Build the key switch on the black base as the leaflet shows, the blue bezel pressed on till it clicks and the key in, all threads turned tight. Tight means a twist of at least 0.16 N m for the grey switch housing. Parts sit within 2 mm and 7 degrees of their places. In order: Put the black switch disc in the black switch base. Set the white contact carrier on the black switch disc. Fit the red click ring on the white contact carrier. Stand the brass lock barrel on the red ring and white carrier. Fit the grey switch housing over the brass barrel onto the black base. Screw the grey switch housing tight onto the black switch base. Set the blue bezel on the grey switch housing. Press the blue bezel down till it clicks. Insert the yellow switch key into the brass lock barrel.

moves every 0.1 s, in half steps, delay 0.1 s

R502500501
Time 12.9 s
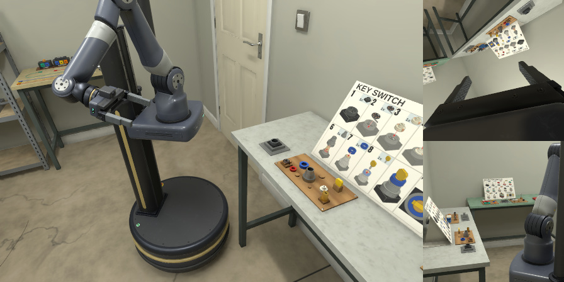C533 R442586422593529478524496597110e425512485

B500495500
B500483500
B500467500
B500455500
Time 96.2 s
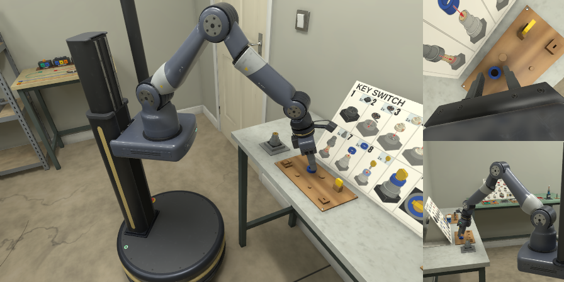C533 R580646427534594493479500402044e502534455

hold
R498510499
R497522501
R497524501
R497518501
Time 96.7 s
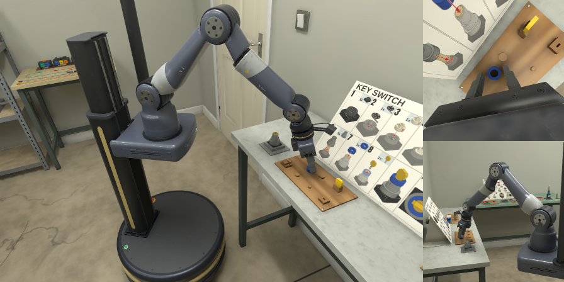C533 R580649427534594493479500402044e504535454

R498510499
hold
hold
R497498501500500500478
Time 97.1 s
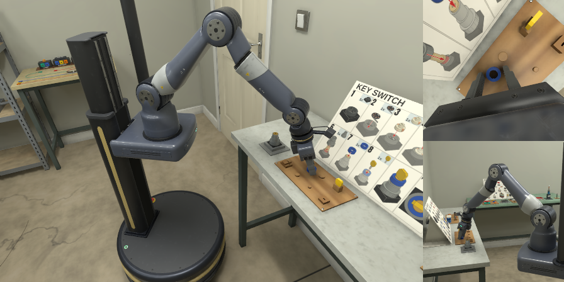C533 R580651427534594493479500402044e505536454

hold
hold
hold
hold
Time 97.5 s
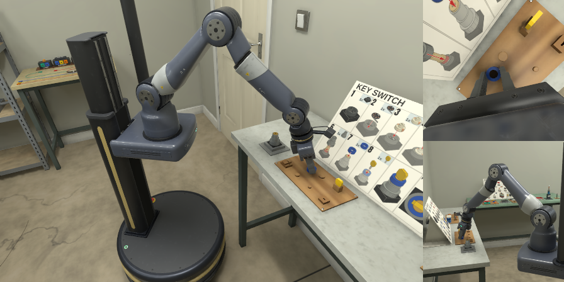C533 R580651427534594493479500402030e505536454

hold
R500488500498500499490
R498478503
R487464520500500500500
R474456538501500503500
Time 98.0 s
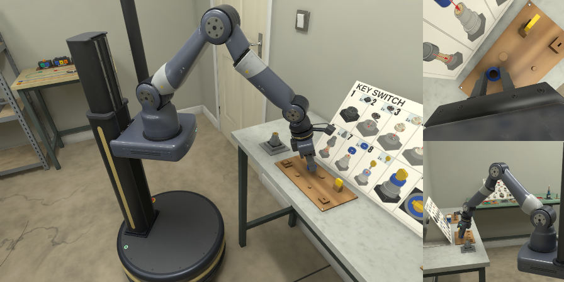C533 R579648427534594492479500402030e504535455

R464456558
R459462571501500503500
R454466575501500503500
R453468577502500504500
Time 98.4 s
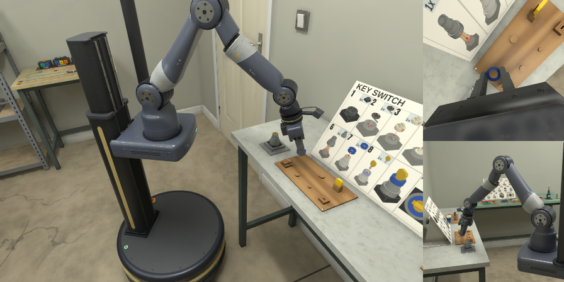C533 R571639441532594492479499402030e497526462

R453472577502500504500
R453472577
R455478573501500503500
R459484566
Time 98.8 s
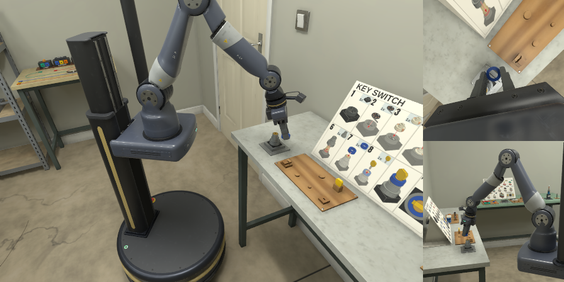C533 R560633459530595493478500402030e485516473

R471498548501498503500
R481508526
R493508512502500501500
hold
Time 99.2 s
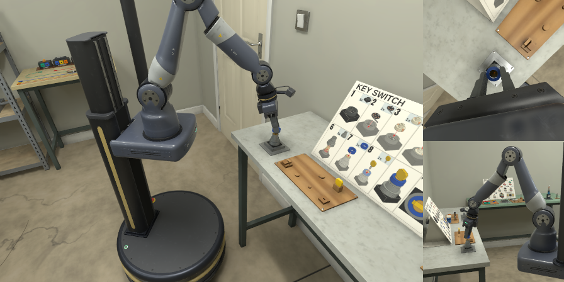C533 R556633467529595493479500402030e483514477

hold
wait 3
R499500497
hold
hold
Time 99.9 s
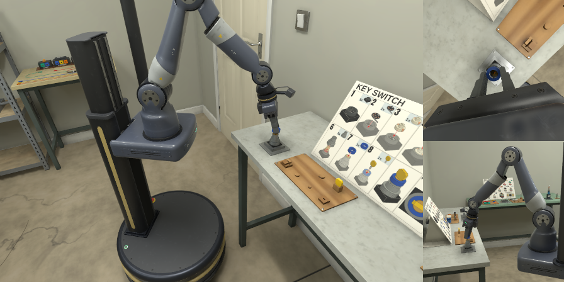C533 R556634467529596494479500402030e483514476

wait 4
R500506500503500514500
R502512501506500525500
R503512499505500519500
R498510499502500508500
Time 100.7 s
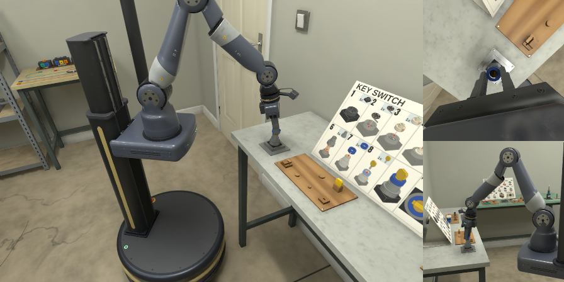C533 R556635467518598496479500402030e488517476

R496504500501500503500
hold
R497500501
R496500500
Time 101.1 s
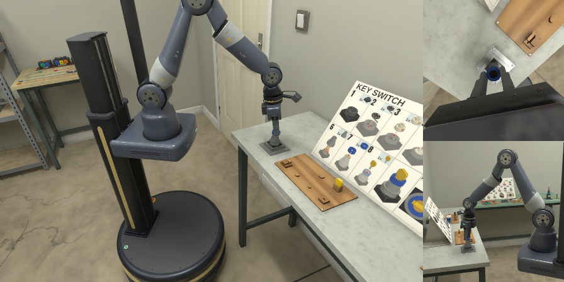C533 R556636467516599496479500402030e489518475

R496500500
hold
R497500501499500497500
R497502501499500494500
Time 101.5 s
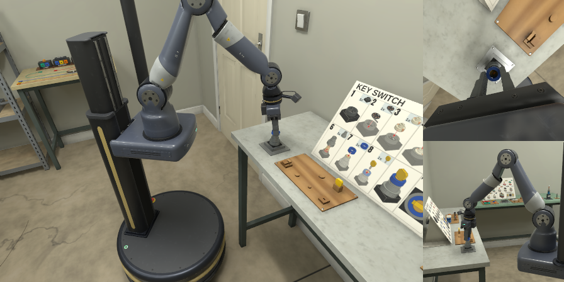C533 R556637467516599496479500402030e488517476

R498502499498500492500
R498502499497500486500
R498502499495500481500
R498502499495500478500
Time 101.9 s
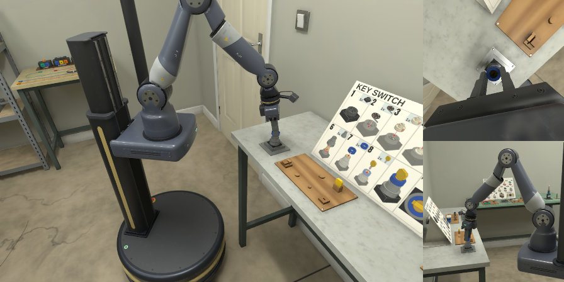C533 R556637467524597494479500402030e486516476

R498504499496500483500
R500506500498500492500
hold
R498500499
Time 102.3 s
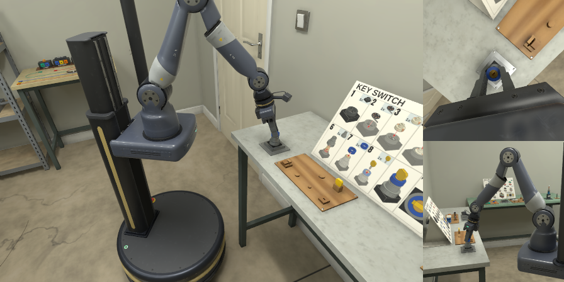C533 R556638467534594492479500402030e486516476

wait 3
R498500499500500500510
R498500499500500500508
hold
hold
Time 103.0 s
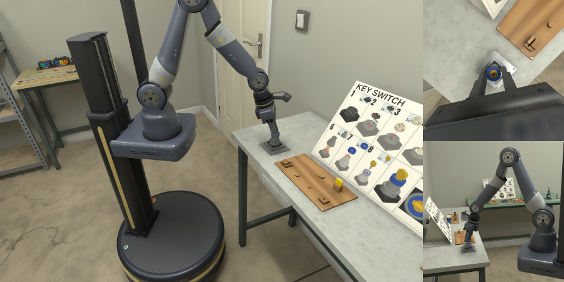C533 R555639467534594492479500402038e486516476

hold
hold
R506486499
R511474497500500500483
R507478497
